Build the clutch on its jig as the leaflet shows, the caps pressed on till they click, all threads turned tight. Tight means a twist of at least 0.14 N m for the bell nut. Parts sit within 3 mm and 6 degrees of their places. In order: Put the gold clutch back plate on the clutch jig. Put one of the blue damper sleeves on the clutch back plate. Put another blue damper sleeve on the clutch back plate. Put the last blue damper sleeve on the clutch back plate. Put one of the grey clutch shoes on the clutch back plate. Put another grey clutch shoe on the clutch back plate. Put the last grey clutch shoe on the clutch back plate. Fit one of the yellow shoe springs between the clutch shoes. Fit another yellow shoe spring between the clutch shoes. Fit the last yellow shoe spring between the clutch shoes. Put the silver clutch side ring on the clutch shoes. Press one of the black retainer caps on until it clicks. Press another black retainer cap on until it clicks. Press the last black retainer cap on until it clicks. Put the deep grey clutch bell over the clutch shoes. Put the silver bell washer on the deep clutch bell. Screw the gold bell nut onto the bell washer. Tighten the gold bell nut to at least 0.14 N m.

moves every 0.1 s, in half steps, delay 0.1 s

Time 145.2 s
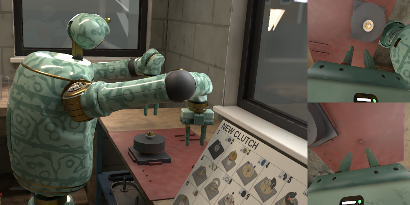C514 R547617574500600500599500512044e524550507 L506603616500600499404500471030e486566684

hold
hold
hold
hold
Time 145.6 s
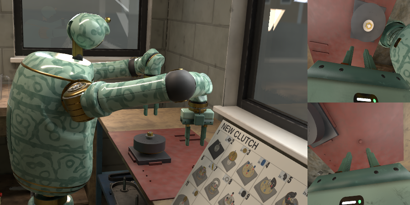C514 R547617574500600500599500512044e524550507 L506603616500600499404499471030e486566683

hold
hold
hold
